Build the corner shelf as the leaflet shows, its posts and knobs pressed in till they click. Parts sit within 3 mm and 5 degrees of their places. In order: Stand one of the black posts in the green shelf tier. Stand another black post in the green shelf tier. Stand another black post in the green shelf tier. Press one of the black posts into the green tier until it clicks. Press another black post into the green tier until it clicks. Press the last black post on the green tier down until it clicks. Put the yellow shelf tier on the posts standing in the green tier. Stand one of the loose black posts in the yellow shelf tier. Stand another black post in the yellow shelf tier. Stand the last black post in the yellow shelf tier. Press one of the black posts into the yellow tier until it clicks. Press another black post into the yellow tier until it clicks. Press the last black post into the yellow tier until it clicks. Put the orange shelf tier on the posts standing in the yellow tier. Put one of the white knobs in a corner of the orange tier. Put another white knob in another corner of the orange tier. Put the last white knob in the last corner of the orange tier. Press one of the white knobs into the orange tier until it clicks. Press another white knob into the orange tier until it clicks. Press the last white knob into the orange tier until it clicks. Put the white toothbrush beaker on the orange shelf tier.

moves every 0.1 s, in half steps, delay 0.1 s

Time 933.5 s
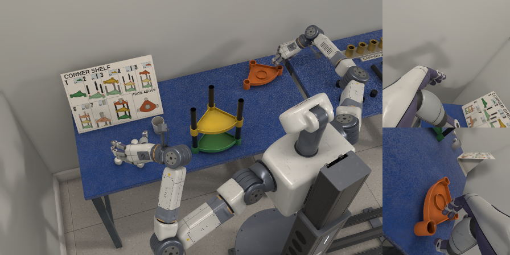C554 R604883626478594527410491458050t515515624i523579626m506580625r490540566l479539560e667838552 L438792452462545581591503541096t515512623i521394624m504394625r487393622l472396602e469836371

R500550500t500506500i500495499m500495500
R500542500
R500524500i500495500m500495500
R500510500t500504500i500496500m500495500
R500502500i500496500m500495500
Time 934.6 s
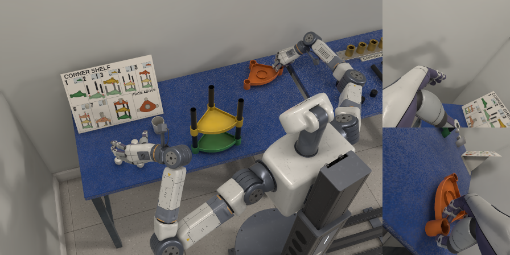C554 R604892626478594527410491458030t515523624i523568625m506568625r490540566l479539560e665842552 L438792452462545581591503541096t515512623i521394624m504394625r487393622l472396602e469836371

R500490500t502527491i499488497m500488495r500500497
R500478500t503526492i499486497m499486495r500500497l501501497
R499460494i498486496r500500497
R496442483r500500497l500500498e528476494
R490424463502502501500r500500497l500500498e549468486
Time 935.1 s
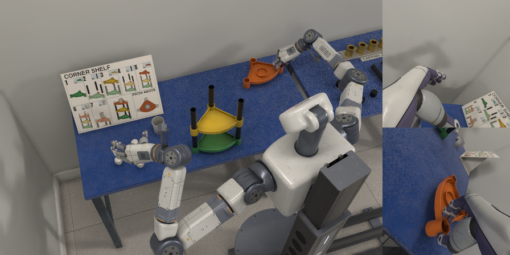C554 R604887625479594527409492458027t515526624i524567625m506568625r490540561l479540555e666841552 L438792452462545581591503541096t515512623i521394624m504394625r487393622l472396602e469836371

R483412444501504503500e559464480
R477406431499506502500r500501498l500501498
R474408425499506502500
R470408420499506502500
R468406414499506502500r499501499l500501498
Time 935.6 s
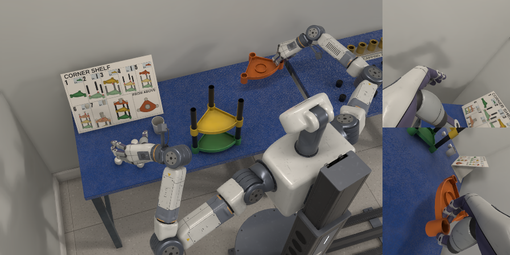C554 R599864609480594529408492462027t515525624i524567625m506567625r490541558l479541553e680832547 L438792452462545581591503541096t515512623i521394624m504394625r487393622l472396602e469836371

R467404413499506502500
R465406412499506502500
R463414416499506502500r500501499
R464420418499506502500
R458420415497506501500e489472510
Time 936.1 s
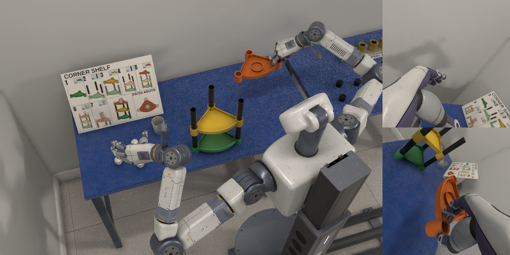C554 R590840587481593531406492468027t515525624i524567625m506567625r490542556l478542551e686825544 L438792452462545581591503541096t515512623i521394624m504394625r487393622l472396602e469836371

R456418411497506501500e478468517
R453422412500506500500e471472520
R451426413499506502500e462470523
R446428410499506502500
R442432405499506502500
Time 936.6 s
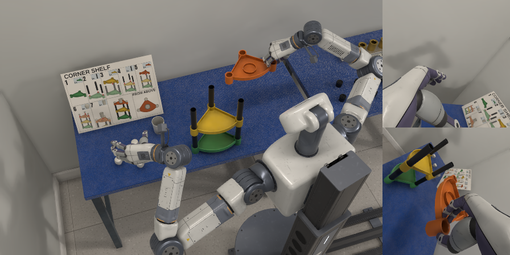C554 R578820564483594531404492473027t515525624i524567625m506567625r490542556l478542551e679818548 L438792452462545581591503541096t515512623i521394624m504394625r487393622l472396602e469836371

R435438400499506502500
R432446401499506502500
R428458403499506502500e412440521
R427472405500508500500e409438514
R423490405500508500500e403444508
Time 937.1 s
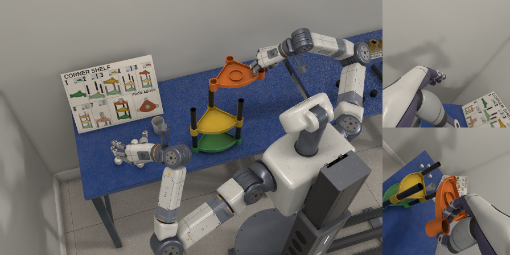C554 R560806539485594532403492479027t515525624i524567625m506567625r490542556l478542551e659805555 L438792452462545581591503541096t515512623i521394624m504394625r487393622l472396602e469836371

R421506408499506502500e402454503
R431520426499504502500
R448528447499504502500
R471526468
R486518484
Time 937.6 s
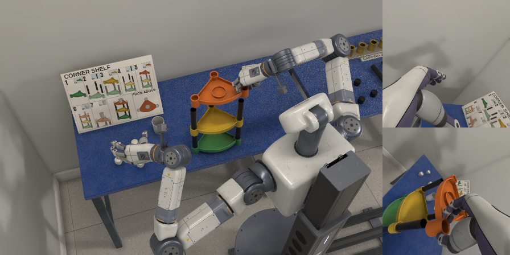C554 R543810519487594533402492484027t515525624i524567625m506567625r490542556l478542551e636794556 L438792452462545581591503541096t515512623i521394624m504394625r487393622l472396602e469836371

R494510494
R498504499
hold
hold
R500502500500498504500
R499508502499498506500
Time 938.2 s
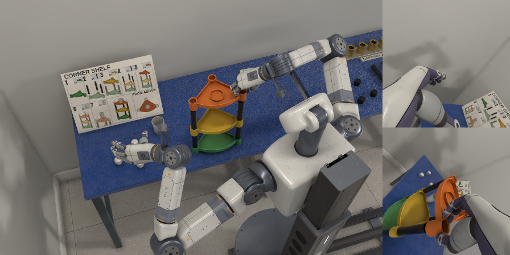C554 R542812518487594533402492484027t515525624i524567625m506567625r490542556l478542551e633794556 L438792452462545581591503541096t515512623i521394624m504394625r487393622l472396602e469836371

R501514503499498506500
R501516503499498506500
R499516502
R500516500499498502500
R500516500
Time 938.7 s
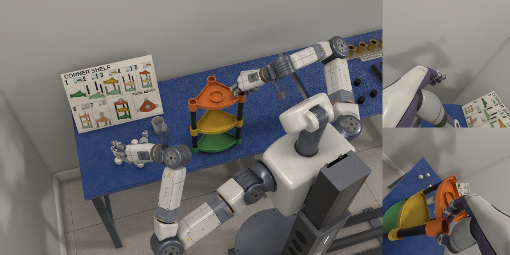C554 R542815518482593531402487482027t515525624i524567625m506567625r490542556l478542551e636798557 L438792452462545581591503541096t515512623i521394624m504394625r487393622l472396602e469836371

R500518500
R500518500
R500514500
R500506500
R500502500
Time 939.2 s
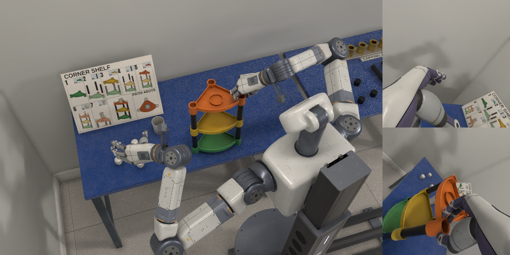C554 R542819518482593531403487482027t515525624i524567625m506567625r490542556l478542551e636801558 L438792452462545581591503541096t515512623i521394624m504394625r487393622l472396602e469836371

hold
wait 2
Li501500500r500508501l500501501
Li502500500m501500500r500538496l502520507
Lm502500500r502562471l505552498
Li502500500r502552451l507561471
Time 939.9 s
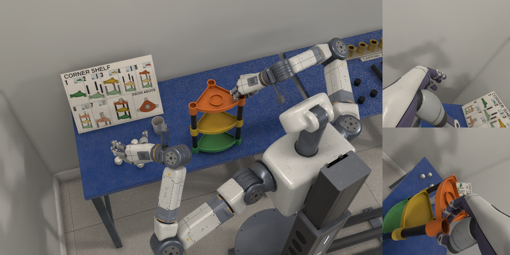C554 R542820518482593531403487482027t515525624i524567625m506567625r490542556l478542551e636801558 L438792452462545581591503541096t515512623i523395624m505394625r487421620l473410608e469836371

Lr503524452l505539452
Lr501504474l502512465
Ll500500484
Lr500500498l500499495
R500500500500500500500t502513497i499493498m500493497 L499504502499504502500t500489501i500515501m500512500r500500499
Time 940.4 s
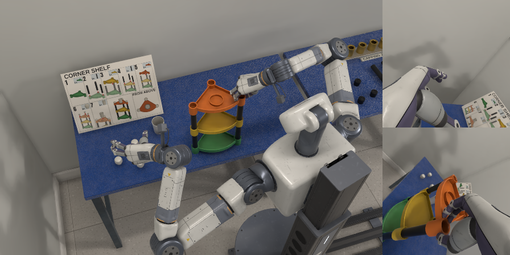C554 R542820518482593531403487482027t515525624i524567625m506567625r490542556l478542551e636801558 L438792452462545581591503541096t515512623i524395624m506394625r490460567l478462562e469836371

Rt499500500i500499500m500499500 L500512504496508507500t500488501
Rt500498500i500502500m500502500 L499524509493516515500t500487501i500512500m500512500
Rt500496500i500504500m500504500 L496536514490526524500t500488500i500511500m500512500
Rt500491500i500511500m500511500r500499502l500499501 L495548520485536531500t500488500i500511500m500512500
Rt500488500i500511500m500512500r500497503l501498505 L493558526482542536500t500489500i500504500m500511500
